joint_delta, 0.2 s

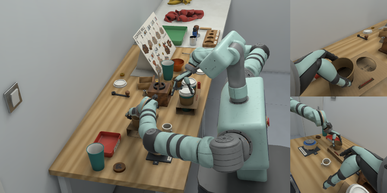R joints -47 78 47 120 139 -62 7, 317 -398 162, -13 49 -86, 97 26 0, 60, tips 13 -10 103, 13 89 104, 5 36 62. L joints 89 -3 -74 58 57 -58 110, 514 -276 84, -7 -49 -87, -99 14 0, 67, tips 13 0 105, 17 -82 107, 3 -79 106. Torso joints 218. Base. Camera 72 1201 1182, 22 -81 -54, -97 -22 -6

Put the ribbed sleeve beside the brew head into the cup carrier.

R499500502500501499501499t500500500i500500500m500500500 L511505486503509506508503t501501500i500499500m500496500 B500500500
